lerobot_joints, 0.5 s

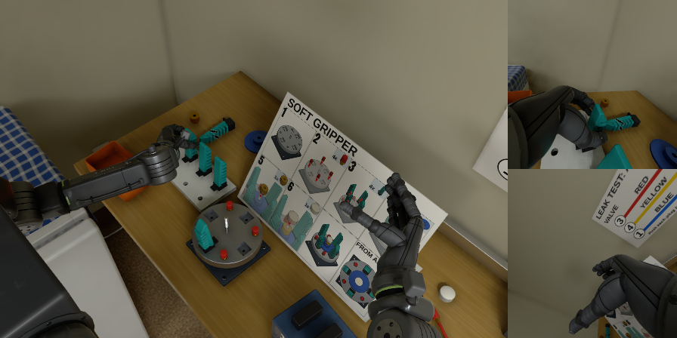R joints 9 53 3 116 107 -31 62, 515 -230 443, 17 97 17, 98 -15 -15, 81, tips 13 -10 103, 18 89 104, 3 90 105, -11 90 102, -24 88 86. L joints 11 21 -23 91 -33 -70 138, 575 303 85, 78 -2 -63, -3 -100 0, 38, tips 13 -14 105, 20 -64 105, 6 -64 106, -8 -34 56, -18 -33 50. Torso joints 919. Base. Camera 118 -403 998, 43 45 -78, 72 -69 0
{"right_j1.pos": 8.6, "right_j2.pos": 53.3, "right_j3.pos": 3.1, "right_j4.pos": 116.4, "right_j5.pos": 106.7, "right_j6.pos": -31.0, "right_j7.pos": 62.0, "right_grip.pos": 100, "right_thumb_x.pos": 12.5, "right_thumb_y.pos": -10.4, "right_thumb_z.pos": 103.3, "right_index_x.pos": 17.8, "right_index_y.pos": 89.0, "right_index_z.pos": 104.3, "right_middle_x.pos": 3.3, "right_middle_y.pos": 89.6, "right_middle_z.pos": 105.3, "right_ring_x.pos": -10.6, "right_ring_y.pos": 89.9, "right_ring_z.pos": 102.2, "right_little_x.pos": -23.6, "right_little_y.pos": 87.8, "right_little_z.pos": 85.8, "left_j1.pos": 10.7, "left_j2.pos": 20.9, "left_j3.pos": -22.8, "left_j4.pos": 91.3, "left_j5.pos": -32.8, "left_j6.pos": -69.7, "left_j7.pos": 137.6, "left_grip.pos": 47, "left_thumb_x.pos": 12.8, "left_thumb_y.pos": -13.9, "left_thumb_z.pos": 104.7, "left_index_x.pos": 20.4, "left_index_y.pos": -64.2, "left_index_z.pos": 105.3, "left_middle_x.pos": 5.8, "left_middle_y.pos": -64.3, "left_middle_z.pos": 105.7, "left_ring_x.pos": -8.2, "left_ring_y.pos": -33.8, "left_ring_z.pos": 55.6, "left_little_x.pos": -17.9, "left_little_y.pos": -33.0, "left_little_z.pos": 49.9, "t1.pos": 918.5, "forward.pos": 0.0, "left.pos": 0.0, "turn_left.pos": 0.0}

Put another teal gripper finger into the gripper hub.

{"right_j1.pos": 8.6, "right_j2.pos": 53.3, "right_j3.pos": 3.0, "right_j4.pos": 116.4, "right_j5.pos": 106.7, "right_j6.pos": -31.0, "right_j7.pos": 62.0, "right_grip.pos": 100, "right_thumb_x.pos": 12.5, "right_thumb_y.pos": -10.3, "right_thumb_z.pos": 103.3, "right_index_x.pos": 17.8, "right_index_y.pos": 89.0, "right_index_z.pos": 104.3, "right_middle_x.pos": 3.3, "right_middle_y.pos": 89.6, "right_middle_z.pos": 105.3, "right_ring_x.pos": -10.6, "right_ring_y.pos": 89.9, "right_ring_z.pos": 102.2, "right_little_x.pos": -23.6, "right_little_y.pos": 87.8, "right_little_z.pos": 85.8, "left_j1.pos": 10.8, "left_j2.pos": 20.8, "left_j3.pos": -22.9, "left_j4.pos": 90.9, "left_j5.pos": -33.0, "left_j6.pos": -69.4, "left_j7.pos": 137.8, "left_grip.pos": 7, "left_thumb_x.pos": 13.4, "left_thumb_y.pos": -27.5, "left_thumb_z.pos": 102.7, "left_index_x.pos": 19.5, "left_index_y.pos": -52.6, "left_index_z.pos": 104.7, "left_middle_x.pos": 4.9, "left_middle_y.pos": -52.0, "left_middle_z.pos": 105.1, "left_ring_x.pos": -8.3, "left_ring_y.pos": -33.9, "left_ring_z.pos": 54.9, "left_little_x.pos": -17.5, "left_little_y.pos": -33.4, "left_little_z.pos": 49.2, "t1.pos": 918.5, "forward.pos": 0.0, "left.pos": 0.0, "turn_left.pos": 0.0}
